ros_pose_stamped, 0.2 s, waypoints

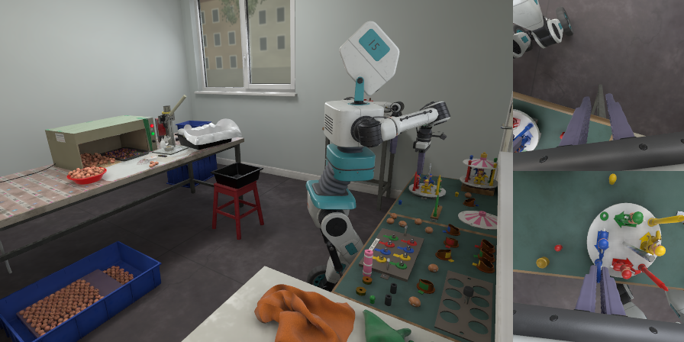R 450 101 863, 0 0 -100, -61 -79 0, 8. L 399 338 912, 0 0 -100, 17 99 0, 29. Base. Camera -402 -1484 1448, -1 95 -33, 100 0 -4
right_pose: {position: {x: 0.4497, y: 0.1012, z: 0.8625}, orientation: {x: -0.946, y: 0.324, z: 0.000, w: 0.001}}
right_gripper: {position: 0.0080}
left_pose: {position: {x: 0.3990, y: 0.3382, z: 0.9125}, orientation: {x: -0.087, y: -0.996, z: 0.002, w: 0.002}}
left_gripper: {position: 0.0285}
base: {forward: 0.0000, left: 0.0000, turn_left: 0.000}

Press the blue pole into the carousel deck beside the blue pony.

right_pose: {position: {x: 0.4497, y: 0.1012, z: 0.8460}, orientation: {x: -0.946, y: 0.323, z: 0.000, w: 0.001}}
right_gripper: {position: 0.0000}
left_pose: {position: {x: 0.3997, y: 0.3385, z: 0.9115}, orientation: {x: -0.087, y: -0.996, z: 0.002, w: 0.002}}
